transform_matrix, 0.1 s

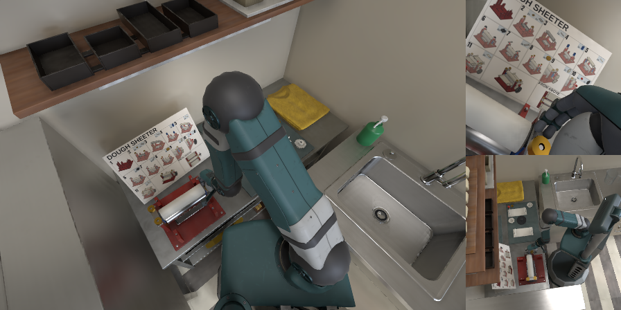R 340 286 180, -7 14 -99, 86 52 1, 34, tips 18 24 124, 23 71 125, 6 74 125. Base. Camera 9 174 971, 53 1 -85, 1 -100 0
matrix: -0.512 0.856 -0.068 0.340 0.845 0.517 0.136 0.286 0.152 0.012 -0.988 0.180; gripper: 0.034; thumb: 0.018 0.024 0.124; index: 0.023 0.071 0.125; middle: 0.006 0.074 0.125
base: 0.000 0.000 0.000

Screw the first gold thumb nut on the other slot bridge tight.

matrix: -0.554 0.830 -0.060 0.341 0.825 0.557 0.094 0.285 0.112 0.003 -0.994 0.180; gripper: 0.032; thumb: 0.015 0.023 0.124; index: 0.024 0.071 0.126; middle: 0.006 0.070 0.126
